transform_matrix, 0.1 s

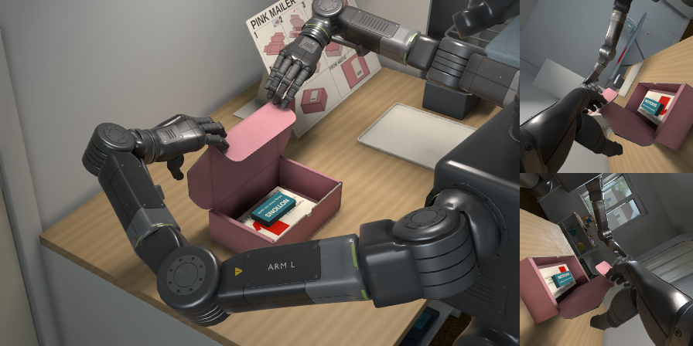R 589 -135 202, 11 59 -80, -48 73 48, 84, tips 15 -1 124, 21 98 125, 3 97 125, -13 96 122, -27 91 108. L 569 130 203, 20 -57 -80, 36 80 -48, 85, tips 15 2 125, 21 -99 125, 4 -98 125, -13 -96 122, -27 -93 108. Base. Camera -302 944 1044, 54 -60 -59, -75 -67 0
right matrix: -0.868 -0.484 0.111 0.589 -0.333 0.734 0.592 -0.135 -0.368 0.477 -0.798 0.202; gripper: 0.084; thumb: 0.015 -0.001 0.124; index: 0.021 0.098 0.125; middle: 0.003 0.097 0.125; ring: -0.013 0.096 0.122; little: -0.027 0.091 0.108
left matrix: -0.910 0.360 0.204 0.569 0.191 0.803 -0.565 0.130 -0.367 -0.476 -0.799 0.203; gripper: 0.085; thumb: 0.015 0.002 0.125; index: 0.021 -0.099 0.125; middle: 0.004 -0.098 0.125; ring: -0.013 -0.096 0.122; little: -0.027 -0.093 0.108
base: 0.000 0.000 0.000

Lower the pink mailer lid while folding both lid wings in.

right matrix: -0.861 -0.500 0.091 0.588 -0.344 0.706 0.619 -0.130 -0.373 0.502 -0.780 0.200; gripper: 0.077; thumb: 0.015 0.005 0.125; index: 0.021 0.093 0.126; middle: 0.004 0.095 0.125; ring: -0.013 0.092 0.122; little: -0.027 0.093 0.108
left matrix: -0.904 0.382 0.191 0.569 0.203 0.778 -0.595 0.127 -0.376 -0.499 -0.781 0.201; gripper: 0.083; thumb: 0.015 -0.002 0.124; index: 0.021 -0.100 0.125; middle: 0.005 -0.099 0.125; ring: -0.013 -0.092 0.122; little: -0.027 -0.092 0.108
